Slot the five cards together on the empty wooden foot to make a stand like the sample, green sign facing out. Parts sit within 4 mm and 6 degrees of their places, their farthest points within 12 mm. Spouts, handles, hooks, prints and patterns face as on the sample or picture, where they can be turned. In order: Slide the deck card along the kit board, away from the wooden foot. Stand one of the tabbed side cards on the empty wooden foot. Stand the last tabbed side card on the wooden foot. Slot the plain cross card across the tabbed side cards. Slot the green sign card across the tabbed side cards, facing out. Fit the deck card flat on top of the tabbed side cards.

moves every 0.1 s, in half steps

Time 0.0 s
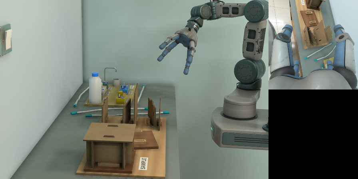C516 R546604729453573451438512578160t500407658i593500658m500593658r407500658e635551740

hold
Ri503500499r497500499
Ri511500495r489500495
Ri518500490r482500490
Ri523500486r477500486
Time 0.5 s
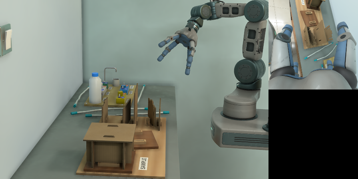C516 R546604729453573451438512578160t500407658i605500652m500593658r395500652e635551740

Ri515500490r485500490
Ri514500490r486500490
Ri509500492r491500492
hold
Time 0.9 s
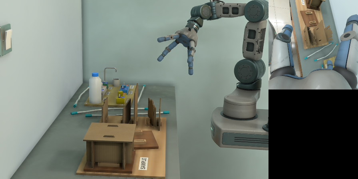C516 R546604729453573451438512578160t500407658i622500640m500593658r378500640e635551740

Rt500501500m500499500
Rt500505500m500500499
Rt500526507m500485505
Rt500526506
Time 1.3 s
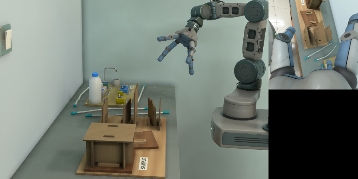C516 R546604729453573451438512578146t500422662i624500638m500587660r376500638e635551740

Rt500526504m500485504
Rt500527501m500485503
Rt500526499m500485503
Rt500526497m500485502
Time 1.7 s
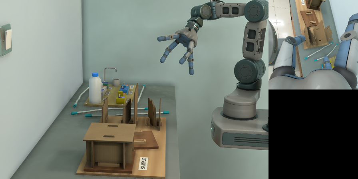C516 R546604729453573451438512578095t500455663i624500638m500569664r376500638e635551740

Rt500525494m500485501
Rt500521495m500485501
Rm500485500
Rm500485499
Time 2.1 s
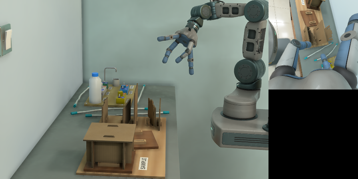C516 R546604729453573451438512578054t500479658i624500638m500552665r376500638e635551740

Rm500485499
Rm500485498
R500498500m500485498
R500490500m500485497e500490500
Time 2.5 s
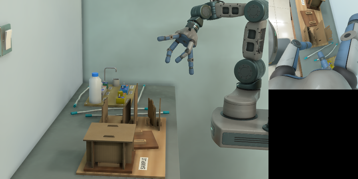C516 R546603729453573451438512578035t500480658i624500638m500534663r376500638e635551740

R500474500m500487497e500472500
R500458500m500490497e500458500
R500446500m500494497e498454500
R500444500m500496497e498456502
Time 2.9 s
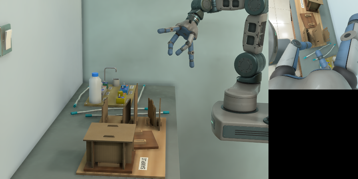C516 R546594729453573451438512578024t500480658i624500638m500523659r376500638e635544740

R500452500m500497498e498458502
R500460500e500458500
R500466500e500458500
R500474500e502460498
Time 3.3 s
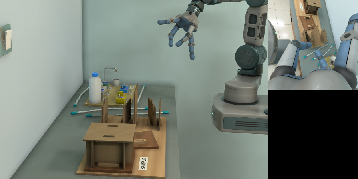C516 R546585729453573451438512577022t500480658i624500638m500521658r376500638e635535740

R500488500
hold
hold
hold
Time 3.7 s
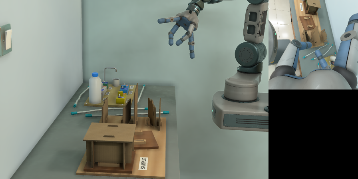C516 R546585729453573451438512578022t500480658i624500638m500521658r376500638e635532740

hold
hold
B494500500
B480500500
B468500500
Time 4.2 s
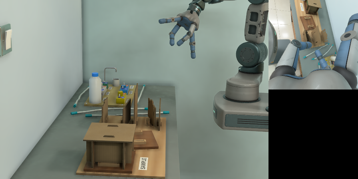C516 R548585729453573451438512577022t500480658i624500638m500521658r376500638e638532739

B464500499
B472500499
B487500500
hold
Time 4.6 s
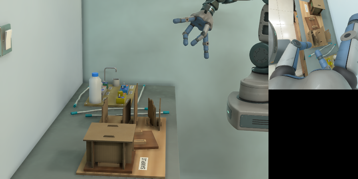C516 R562584727452573451438512578022t500480658i624500638m500521658r376500638e650532737

hold
hold
hold
hold
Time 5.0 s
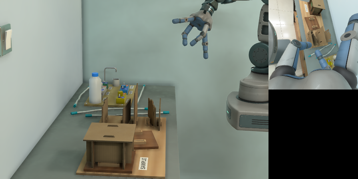C516 R561585727453573451438512578022t500480658i624500638m500521658r376500638e650532738

hold
hold
hold
R498500502
R492502506502500500500
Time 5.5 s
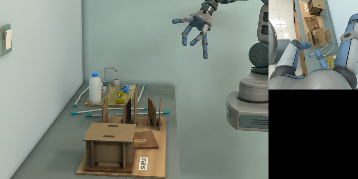C516 R560585728453573451438512578022t500480658i624500638m500521658r376500638e650532738

R482506510504498500500
R472510514508498502500
R462514521510498502500
R456516525512496502500
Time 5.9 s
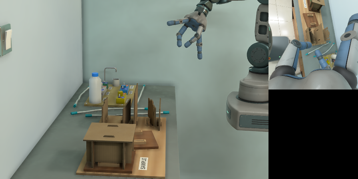C516 R554587731453576455436507577022t500480658i624500638m500521658r376500638e646532740

R446520529514496500500
R438524531518496500500e448500513
R430526533520494500500e442500509
R422528531522494500500e436500509
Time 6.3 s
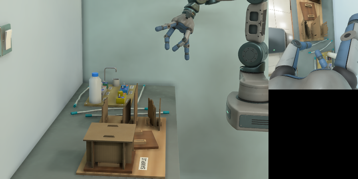C516 R540592738455581462433498574022t500480658i624500638m500521658r376500638e635532744

R420530529524492500500e432500507
R418530525524492500500e426500503
R414532521526490498500e420500497
R412534517528488496500e416502491
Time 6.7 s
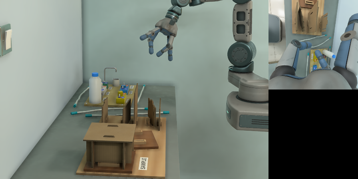C516 R523599744459587473427487567022t500480658i624500638m500521658r376500638e618532745

R414534509530488494500e414502483
R418534501530488494500e414502473
R422532491530486492500e413502463
R430530483530484490500e415502455
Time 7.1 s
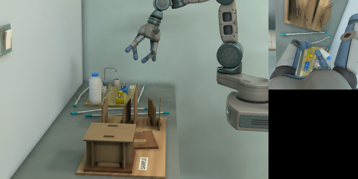C516 R506607744467594488420479556022t500480658i624500638m500521658r376500638e599533740

R436528475530484490500e419502447
R444526467528484488500e423502439
R453524459528484486500e427504431
R463522451528484486500e435504427
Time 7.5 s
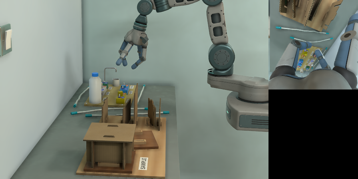C516 R496612737477597502411478541022t500480658i624500638m500521658r376500638e583533729

R473518444526484486500e443504423
R483514442524484484500e449504419
R493512440522484484500e457504419
R501510438520486484500e465504418
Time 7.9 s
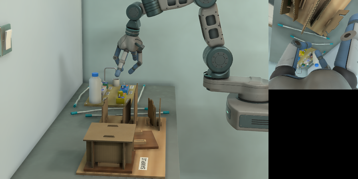C516 R493615726487598515405483527022t500480658i624500638m500521658r376500638e572534713

R509508438518486484500e471506420
R513506440516486486500e477506424
R517504444514488486500e485506428
R521502448514490486500e487506434
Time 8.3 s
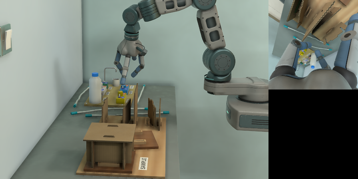C516 R496616714495597524402491516022t500480658i624500638m500521658r376500638e567535698

R523502450512492488500e491506440
R523502456510492490500e497504448
R521502464508494490500e497504456
R520500470506494492500e497504462
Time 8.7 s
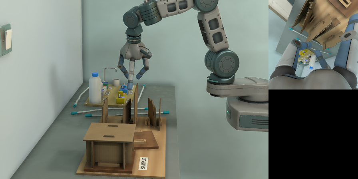C516 R501617705501595530401497510022t500480658i624500638m500521658r376500638e566536687

R516500476504496494500e500504470
R512500482504498496500
R508500490502498496500
hold
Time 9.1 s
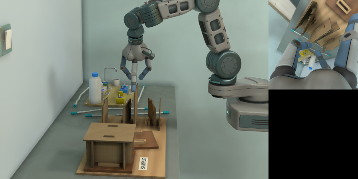C516 R503617702503595532400500508022t500480658i624500638m500521658r376500638e567537682

hold
hold
R500508500t500503499m500496498
R500518500t500510495i498500502m500485493r502500502
R502530500t500505498i499500500m500493497r501500500
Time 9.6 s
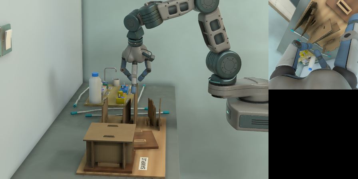C516 R503619702503595532400500508008t500486655i623500639m500513655r377500639e566537682

R502538500500500502500t500510495i497500503m500484492r503500503
R500534500t500497503i501500499m500505504r499500499
R500522500t500502500i499500500m500496499r501500500
R500510500500500500500t500494503i502500498m500509505r498500498
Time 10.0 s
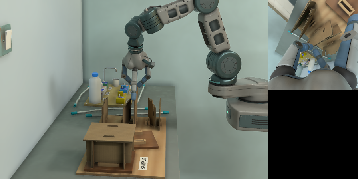C516 R503625702502595533400500508003t500488655i622500639m500510654r378500639e566537682

Rt500497502m500506503
R500500500
hold
hold
R500506500
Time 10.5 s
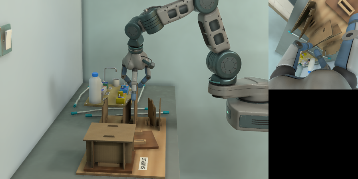C516 R503625702502595533400500508013t500484658i624500638m500516657r376500638e566537682

R500512500
R502520500
R502524500
R500522500
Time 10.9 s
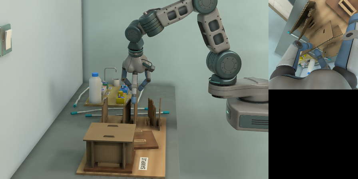C516 R504629702502594533400500508013t500484658i624500638m500516657r376500638e565537682

R500516500
R500508500
hold
hold
Rt500506500m500495500
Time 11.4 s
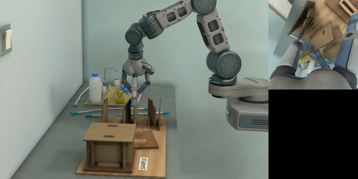C516 R503631702502594533400500508013t500484658i624500638m500516657r376500638e564538682

hold
Rt500506500m500495500
Rt500506500m500495500
Rt500502499m500498499
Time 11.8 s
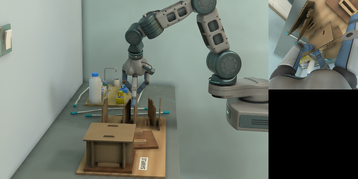C516 R503631702502595533400500508002t500490658i624500638m500512658r376500638e564538682

Rt500509494i497500503m500486491r503500503
Rt500517488i493500506m500473481r507500506
Rt500522484m500467474
Ri493500506m500468476r507500506
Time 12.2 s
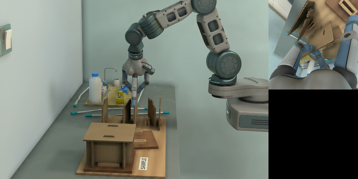C516 R503631702502595533400500508000t500492656i619500642m500510657r381500642e564538682

Rt500521486i493500505r507500505
Ri493500505r507500505
Ri493500505r507500505
Ri493500505r507500505
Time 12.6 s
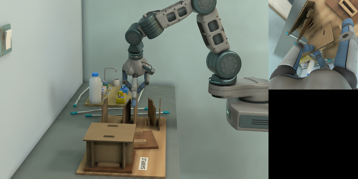C516 R503631702502595533400500508000t500492656i612500648m500510656r388500648e564538682

Ri493500505r507500505
R500500502
R500498510
R502496520i500500499r500500499
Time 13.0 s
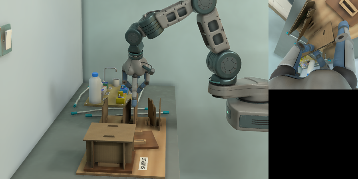C516 R503631702502595533400500508000t500492656i605500653m500510656r395500653e564538683

R505496538
R505496552i500500499m500468476r500500499
R505498560t500520487i495500503r505500503
R505500556i492500504r508500504
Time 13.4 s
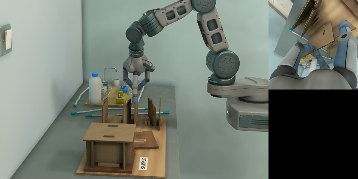C516 R504631712502595532400500508000t500492656i604500652m500510656r396500652e565537687

R503504544
R502506528
R500504514
hold
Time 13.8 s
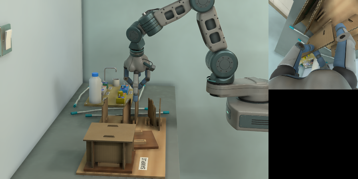C516 R505632719502595532400500508000t500492656i597500656m500510656r403500656e565537691

R500500500
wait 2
Rt500511494m500483489
Rt500501500m500501500
Rt500498500m500502500
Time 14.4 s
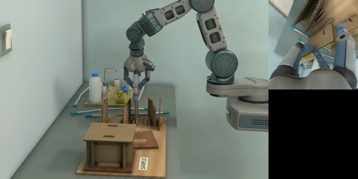C516 R505632719502595533400500508001t500491657i597500656m500512657r403500656e565537691

Rt500496500m500504500
hold
hold
Rt500497500i511500494r489500494
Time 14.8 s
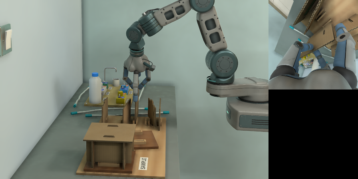C516 R505632719502595533400500508008t500488657i598500656m500514657r402500656e565537691

Ri518500490r482500490
Rt500497501i518500489m500501501r482500489
Ri515500489r485500489
Ri510500492r490500492
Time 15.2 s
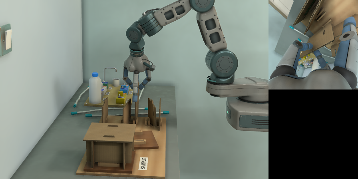C516 R505632719502595533400500508012t500485658i617500644m500516658r383500644e565537691

Ri508500494r492500494
R500492500i505500496r495500496
R500478500
R506468496500498500500
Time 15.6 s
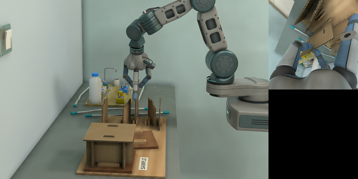C516 R505629719502595533400500508012t500484658i624500638m500516658r376500638e565536691

R512464490500496500500
R518472486500494500500
R518486486498492500500
R526498478498490498500
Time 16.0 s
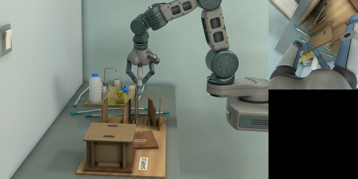C516 R508624716500595532400499503012t500484658i624500638m500516658r376500638e571535690

R540500465498484498500
R543500461498482500500
R536500469498486500500
R526504478498490500500
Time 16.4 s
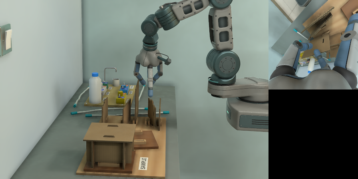C516 R516624709497595531400499492012t500484658i624500638m500516658r376500638e581533688

R522510480498490498500
R522526480498490500500
R520556484498492500500
R514566490
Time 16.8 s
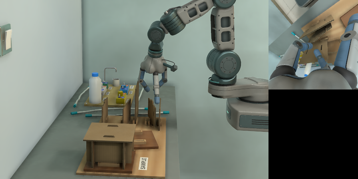C516 R521632705495595530401500486012t500484658i624500638m500516658r376500638e584532687

R506554496
R502532498
hold
R500502502
